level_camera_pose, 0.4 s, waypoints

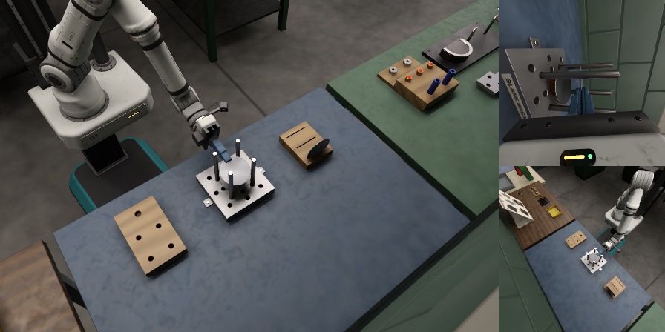R -44 855 566, 57 21 -79, 13 -98 -17, 1. Base. Camera 960, 2 84 54, 100 -2 0
R489714391557521421513402483001 B500500500

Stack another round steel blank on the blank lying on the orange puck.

R489721392558517420510401486008
